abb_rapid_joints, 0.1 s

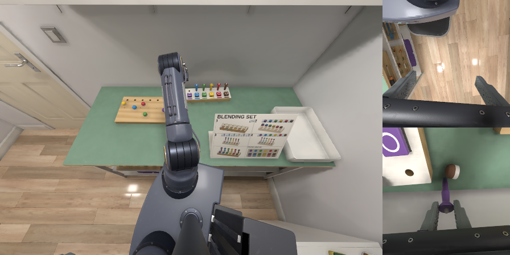R joints 61 49 -19 59 15 26 -8, 276 -836 892, 15 -45 -88, 95 32 0, 26. L joints -7 -8 7 127 -20 67 23, 278 208 1109, 0 0 -100, 0 100 0, 110. Torso joints 591. Base. Head -75 60. Camera -12 -66 1588, 13 -48 -87, -97 -26 0
T_ROB_R: MoveAbsJ [61.3,49.4,-19.4,58.9,15.1,26.4,-8.5], vmax, fine, tool0;
T_ROB_R: g_MoveTo 26.4;
T_ROB_L: MoveAbsJ [-7.2,-8.0,6.8,127.4,-20.1,66.9,22.9], vmax, fine, tool0;
T_ROB_L: g_MoveTo 110.0;
Set_torso [591.4];
Set_base [0.0,0.0,0.0];
Set_head [-75.0,59.9];

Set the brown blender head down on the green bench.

T_ROB_R: MoveAbsJ [60.3,49.8,-20.2,58.3,14.9,26.7,-7.3], vmax, fine, tool0;
T_ROB_R: g_MoveTo 16.2;
